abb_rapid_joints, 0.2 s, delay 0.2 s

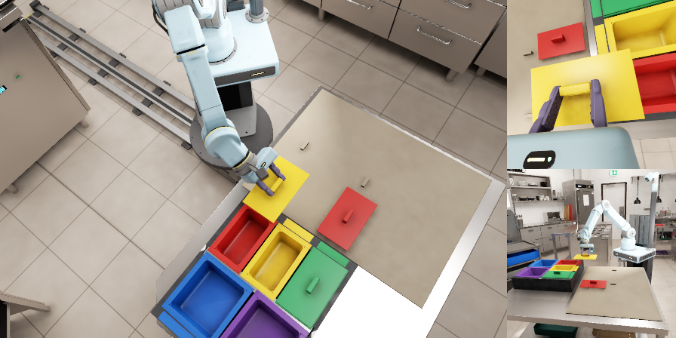R joints 14 42 15 99 75 28 52, 702 64 155, 57 51 -65, 67 -75 0, 43. Torso joints 558. Camera 1095 -10 1081, -45 4 -89, 20 98 -6
MoveAbsJ [13.8,41.8,15.1,98.8,75.3,28.2,51.8], vmax, fine, tool0;
g_MoveTo 42.8;
Set_torso [558.3];

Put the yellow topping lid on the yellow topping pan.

MoveAbsJ [7.3,52.8,4.0,72.6,54.1,40.4,73.1], vmax, fine, tool0;
g_MoveTo 33.7;
